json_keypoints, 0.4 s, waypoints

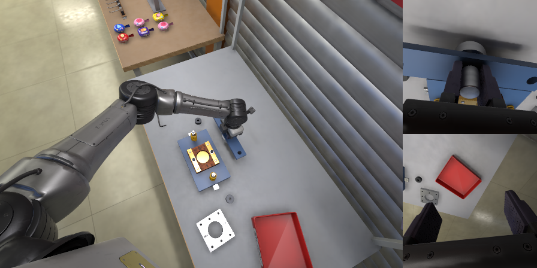R 411 -359 427, 0 0 -100, 0 -100 0, 94. L 550 106 82, 0 0 -100, -54 -84 0, 25. Base. Head 33 66. Camera 210 32 799, 34 22 -91, 54 -84 0
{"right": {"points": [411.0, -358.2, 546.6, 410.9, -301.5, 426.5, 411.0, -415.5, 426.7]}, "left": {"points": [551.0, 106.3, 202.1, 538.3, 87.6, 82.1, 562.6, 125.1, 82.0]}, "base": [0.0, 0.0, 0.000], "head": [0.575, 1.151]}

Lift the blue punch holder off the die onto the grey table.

{"right": {"points": [411.3, -357.9, 546.3, 411.2, -301.1, 426.3, 411.3, -415.1, 426.4]}, "left": {"points": [554.9, 106.1, 173.5, 538.2, 81.2, 53.6, 570.7, 131.2, 53.5]}, "base": [-0.1, -0.2, 0.000], "head": [0.573, 1.151]}
